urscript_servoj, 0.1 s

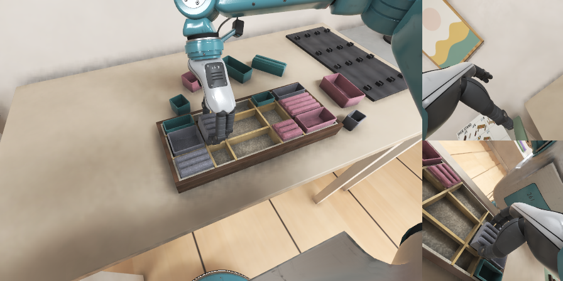R joints 122 31 -107 95 -46 91 57, 452 -133 74, 11 12 -99, -99 2 -10, 53, tips 15 10 124, 21 78 125, 4 79 125. L joints 30 109 36 133 82 -66 58, 460 301 377, 57 0 -82, -82 1 -57, 96, tips 15 12 123, 21 -106 124, 4 -106 125. Torso joints 170. Base. Head -22 54. Camera 198 -28 392, 55 -22 -81, -37 -93 0
servoj([2.1210, 0.5378, -1.8595, 1.6552, -0.8092, 1.5935, 0.9960]) # right
rq_move(113) # right
set_thumb([0.015, 0.010, 0.124]) # right
set_index([0.021, 0.078, 0.125]) # right
set_middle([0.004, 0.079, 0.125]) # right
servoj([0.5265, 1.9064, 0.6238, 2.3196, 1.4352, -1.1545, 1.0195]) # left
rq_move(0) # left
set_thumb([0.015, 0.012, 0.123]) # left
set_index([0.021, -0.106, 0.124]) # left
set_middle([0.004, -0.106, 0.125]) # left
set_torso([0.170])
set_base([0.000, 0.000, 0.0000])
set_head([-0.3832, 0.9408])

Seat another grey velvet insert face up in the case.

servoj([2.1158, 0.5434, -1.8638, 1.6605, -0.8084, 1.5965, 0.9961]) # right
rq_move(152) # right
set_thumb([0.016, 0.024, 0.123]) # right
set_index([0.021, 0.069, 0.124]) # right
set_middle([0.004, 0.074, 0.124]) # right
servoj([0.5267, 1.9073, 0.6240, 2.3199, 1.4353, -1.1552, 1.0199]) # left
set_base([0.000, 0.000, -0.0002])
